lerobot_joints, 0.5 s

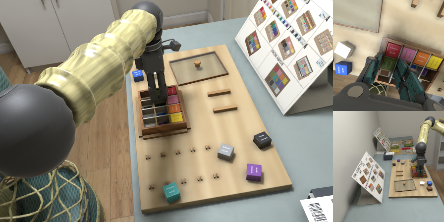R joints 131 44 56 118 114 75 73, 631 -161 71, 1 0 -100, -18 -98 0, 42. Torso joints 444. Camera 499 -866 691, 15 69 -71, 95 -30 -10
{"j1.pos": 130.7, "j2.pos": 43.7, "j3.pos": 56.3, "j4.pos": 118.1, "j5.pos": 113.7, "j6.pos": 74.7, "j7.pos": 72.8, "grip.pos": 38, "t1.pos": 444.1}

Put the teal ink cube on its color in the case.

{"j1.pos": 131.7, "j2.pos": 44.7, "j3.pos": 56.4, "j4.pos": 118.1, "j5.pos": 114.4, "j6.pos": 75.8, "j7.pos": 71.7, "grip.pos": 42, "t1.pos": 444.1}
